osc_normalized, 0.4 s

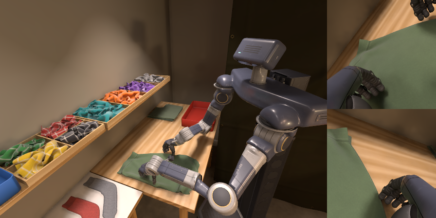R 446 -156 39, 14 6 -99, 51 -86 2, 60, tips 15 10 124, 21 84 125, 4 84 126, -13 85 122, -28 87 109. L 571 16 38, 1 -2 -100, -43 90 -2, 58, tips 15 -10 124, 21 -83 125, 4 -83 126, -13 -84 122, -28 -86 109. Base. Camera 525 676 801, -7 -89 -46, -99 11 -6

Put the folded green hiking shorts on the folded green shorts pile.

[0.001, -0.001, -0.114, 0.007, 0.001, -0.001, -0.26, 0.000, 0.000, 0.000, 0.000, 0.000, 0.000, 0.000, 0.000, 0.000, 0.000, 0.000, 0.000, 0.000, 0.000, 0.000, 0.001, -0.001, -0.110, 0.000, 0.000, 0.000, -0.21, 0.000, 0.000, 0.000, 0.000, 0.000, 0.000, 0.000, 0.000, 0.000, 0.000, 0.000, 0.000, 0.000, 0.000, 0.000, 0.000, 0.000, 0.000]
